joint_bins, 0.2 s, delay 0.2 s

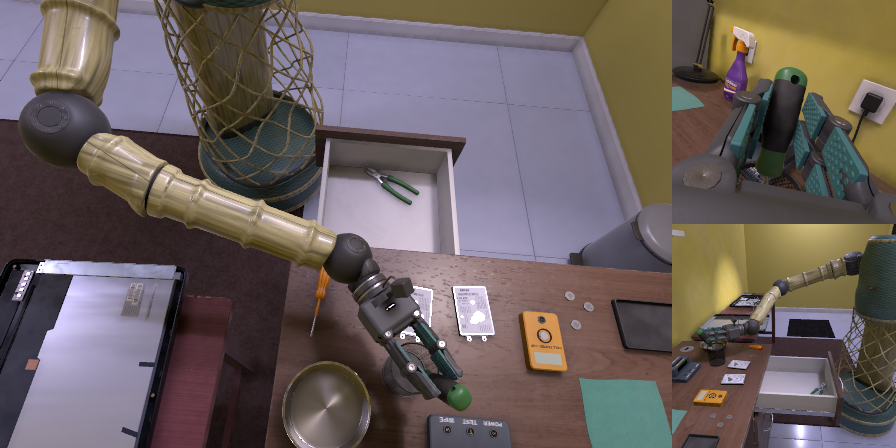R joints 64 44 97 78 -35 45 114, 1059 -328 324, 99 -11 4, -11 -99 0, 32. Torso joints 640. Camera 987 -496 916, -32 33 -89, 65 76 4

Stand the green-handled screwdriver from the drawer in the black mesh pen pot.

128 128 128 128 128 128 128 163 128
